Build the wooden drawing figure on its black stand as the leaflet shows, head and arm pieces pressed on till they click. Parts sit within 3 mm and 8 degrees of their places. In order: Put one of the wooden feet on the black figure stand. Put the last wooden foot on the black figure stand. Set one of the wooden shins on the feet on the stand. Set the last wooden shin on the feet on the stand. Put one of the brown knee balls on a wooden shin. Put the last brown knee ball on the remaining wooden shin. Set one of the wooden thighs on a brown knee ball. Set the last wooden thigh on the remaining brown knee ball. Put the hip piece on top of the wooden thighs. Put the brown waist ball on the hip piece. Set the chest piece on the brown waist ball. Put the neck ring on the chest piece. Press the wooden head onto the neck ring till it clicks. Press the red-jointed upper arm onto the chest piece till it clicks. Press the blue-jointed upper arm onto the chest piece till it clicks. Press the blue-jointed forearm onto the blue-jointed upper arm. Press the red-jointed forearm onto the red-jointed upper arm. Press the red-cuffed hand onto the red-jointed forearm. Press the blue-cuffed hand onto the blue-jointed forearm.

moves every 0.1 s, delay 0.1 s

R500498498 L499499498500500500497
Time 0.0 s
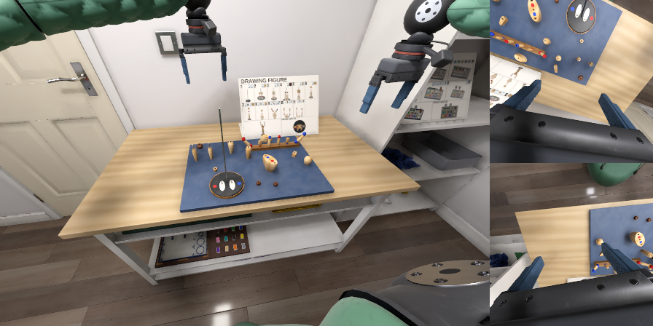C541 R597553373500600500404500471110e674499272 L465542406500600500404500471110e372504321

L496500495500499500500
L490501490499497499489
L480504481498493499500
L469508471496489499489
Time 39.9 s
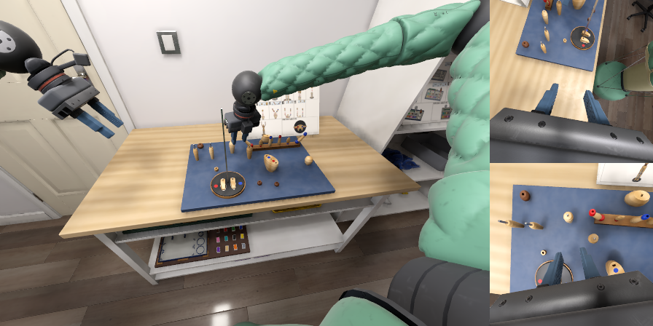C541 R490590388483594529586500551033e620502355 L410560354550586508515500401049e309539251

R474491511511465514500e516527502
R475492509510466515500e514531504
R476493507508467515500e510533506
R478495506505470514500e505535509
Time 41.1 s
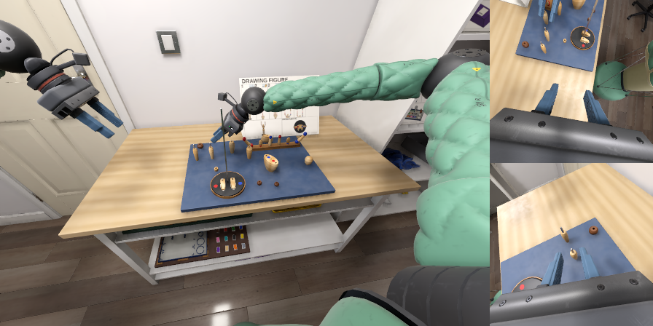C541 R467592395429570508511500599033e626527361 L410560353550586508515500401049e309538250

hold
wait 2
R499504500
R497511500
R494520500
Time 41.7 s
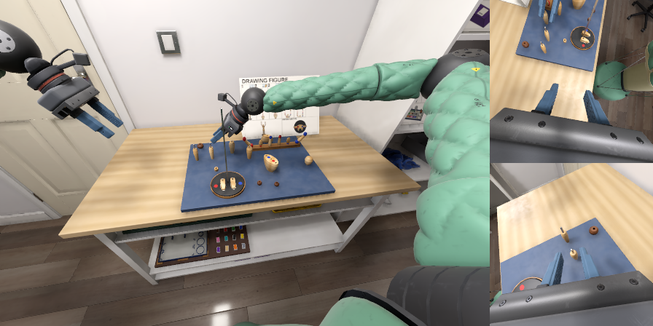C541 R466593395429570508511500599033e625528362 L410560353550586508515500401049e309539250

R493527500e485508511
R493527500
R494522500
R496516500
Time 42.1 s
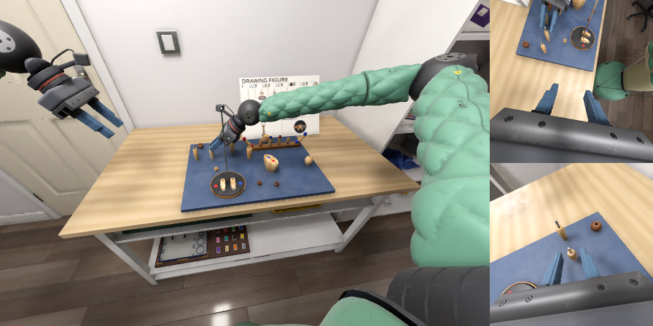C541 R463603396429570507511500599033e621530365 L410560353550586508515500401049e309539250

R497509500
R499503499
hold
hold
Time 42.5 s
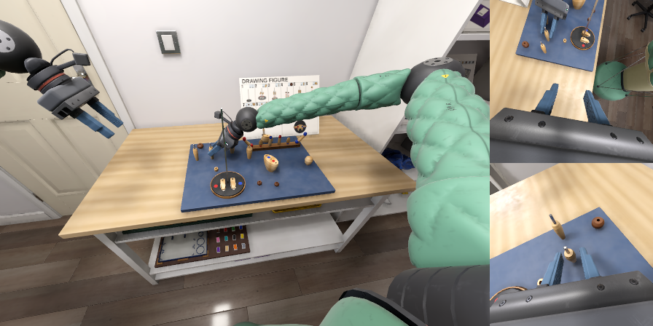C541 R462609396429570508511500599033e619532366 L410560353550586508515500401049e309538250

R501499499500500499468
hold
hold
hold
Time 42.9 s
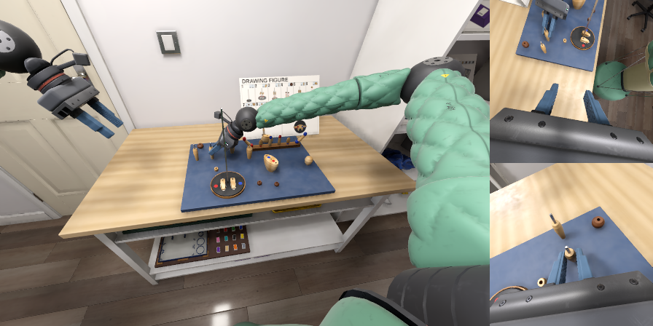C541 R462609396430571508511500599018e618532367 L410560353550586508515500401049e309539250

hold
hold
R500491499
R501483498
R508473491501495500500
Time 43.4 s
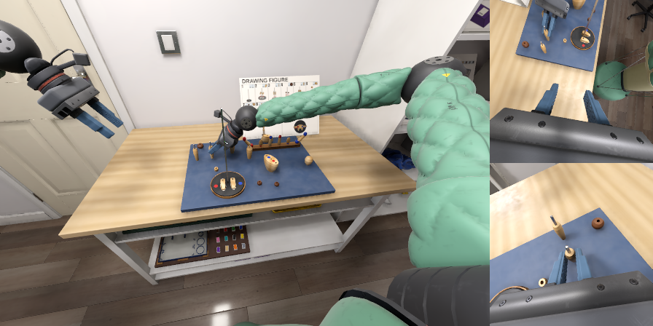C541 R462607396430571508511500599017e619532366 L410560353550586508515500401049e309539250

R516468482501488501500
R526473470500480501500
R536483459500473500500e530527485
R541489453500469500500e532526483
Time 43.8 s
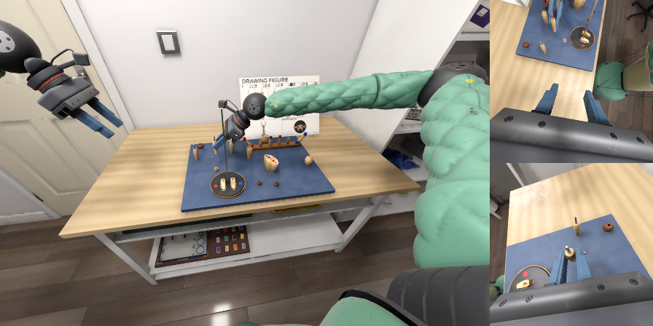C541 R470596386430571493489499599017e628534362 L410560353550586508515500401049e309539250

R542491451500468500500e527523484
R538495452500470500500e521520487
R531498456500473500500e510514493
R515505467499482500500
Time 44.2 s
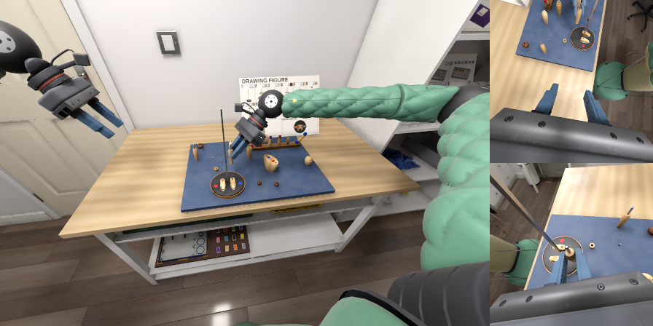C541 R486593366439571465448497585017e641543353 L410560354550586508515500401049e309539251

R499512478499491500500
R492513486
R493510492
R497505495
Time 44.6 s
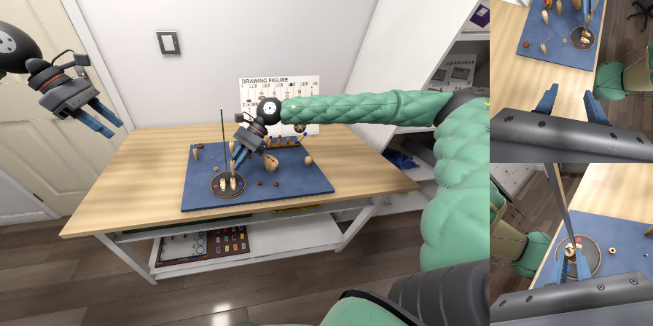C541 R487598358444571457437498578017e640546354 L410560354550586508515500401049e309539251

hold
hold
hold
hold
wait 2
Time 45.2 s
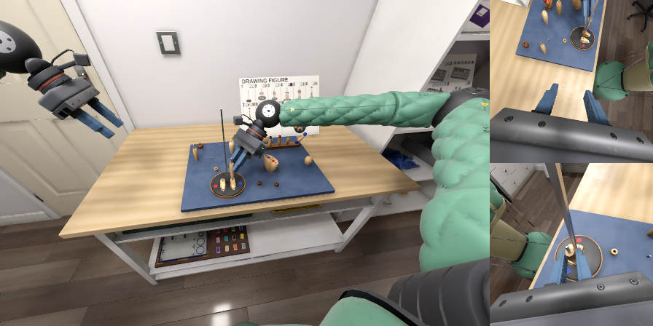C541 R486599357444571457437498578017e640546354 L410560354550586508515500401049e309539251

R500499499
R500500499
R500501500
R500502500
R500503499
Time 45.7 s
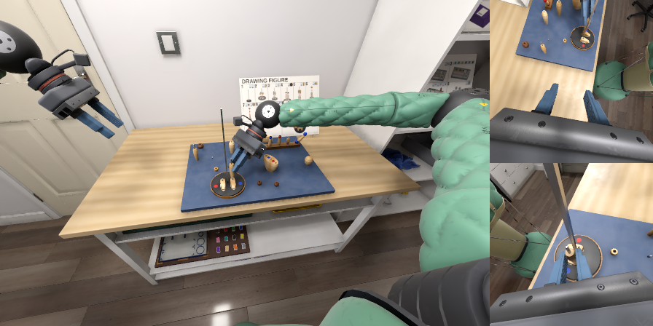C541 R486599358444571457437498578017e640547355 L410560354550586508515500401049e309539251

R500504499
R500504499
R500504499
R501503499
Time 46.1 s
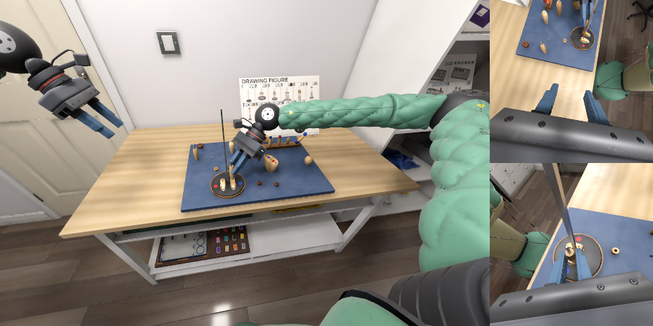C541 R486602357444571457437498578017e639548355 L410560354550586508515500401049e309539251

R501502499
hold
hold
R500499500500500500511
hold
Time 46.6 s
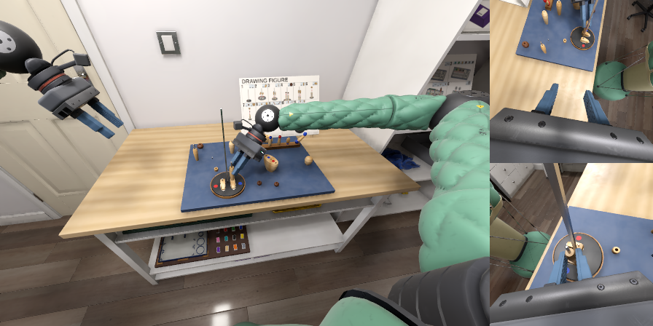C541 R486603357444571457437498578017e639548355 L410560354550586508515500401049e309539251

hold
hold
hold
hold
R504494502 L504502504
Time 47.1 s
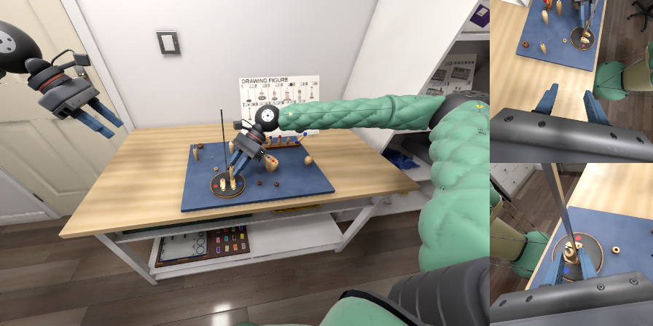C541 R486603358444571457437498578028e639548355 L410560354550586508515500401049e309539251

R509488505 L509506511500500498496
R516480510e507494493 L516512521500500496500
R523474514500500500505e511492489 L523518530501500494492
R525474513 L529523538502499493500
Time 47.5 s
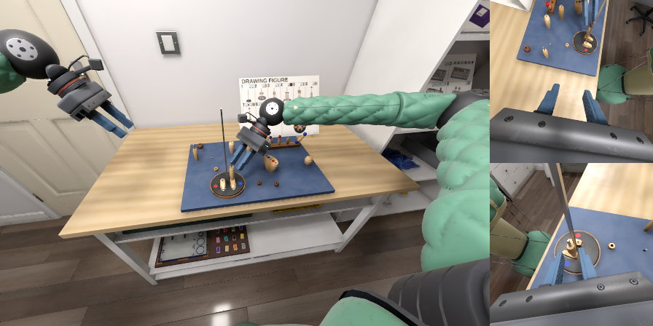C541 R491597361444571457438498578028e642547353 L415564361553584508515499401041e310540256

R524479507500500500507 L531526543502499492495
R517485503 L531527544502500491500
R511490501 L532528543502500491497
R505496499 L529527538502499492500
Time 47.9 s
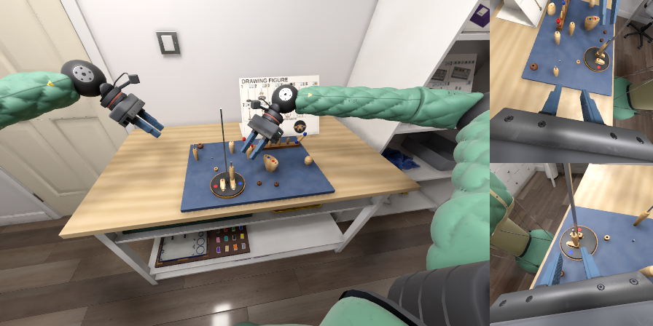C541 R499589364444571457438498578035e649545346 L428576379563577509515499401033e316547273

L527527533502499494500e519521535
L521525522501499496500e515516526
L517523511e512514519
L510517503501500499500e507512511
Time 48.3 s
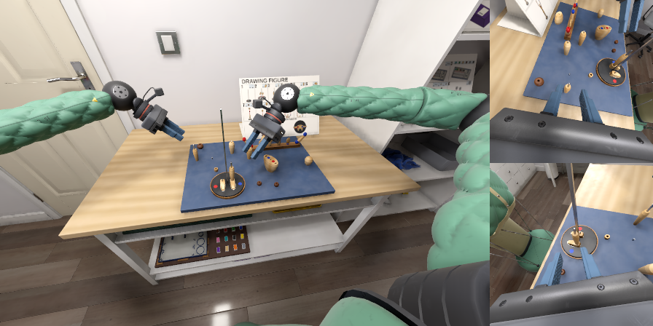C541 R500589364444571457438498578035e650545344 L439588392569572510516499401033e323555286

L505509500
L501505499
hold
L500499499
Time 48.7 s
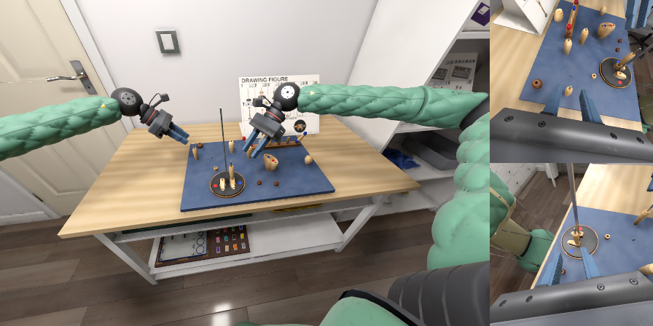C541 R500588364444571457438498578035e650545344 L442592392569571511515500401033e324557288

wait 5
R499498499
R498498499
hold
hold
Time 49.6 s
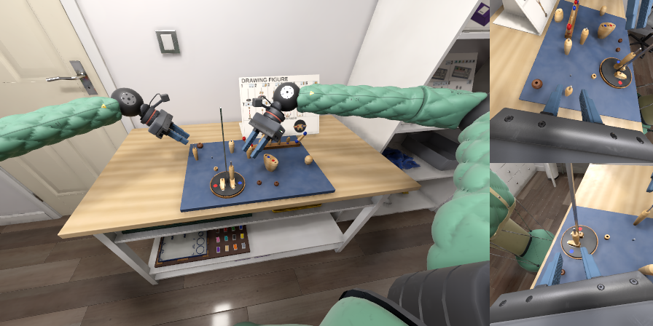C541 R500588364444571457438498578035e650545345 L442592392569571511516500401033e324557288

hold
L501504499
L503511499
L506520500500500499500
L508525500
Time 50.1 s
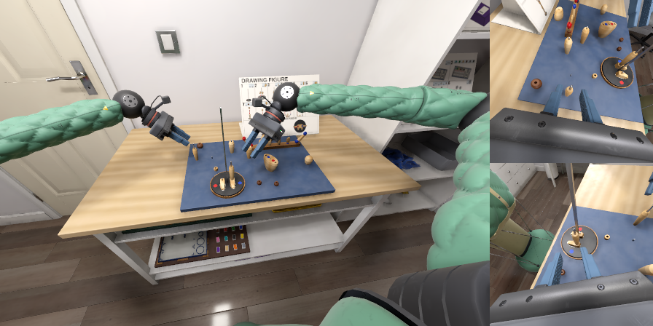C541 R500588364444571457438498578035e650545345 L442595393569571511516500401033e325558288

L508526500
L507522500
R499498498 L505515500
L503509499
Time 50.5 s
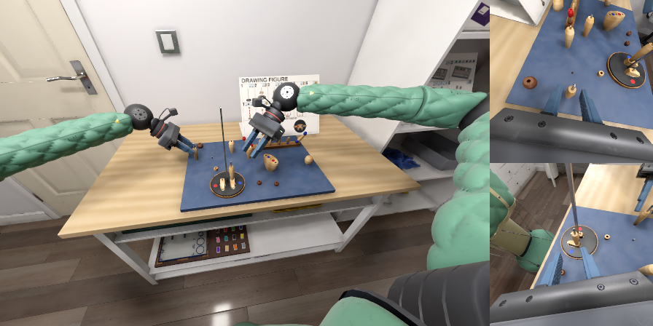C541 R500588364444571457438498578035e650545345 L446606393570571511516500401033e326564290

hold
hold
L499499499501500500467
hold
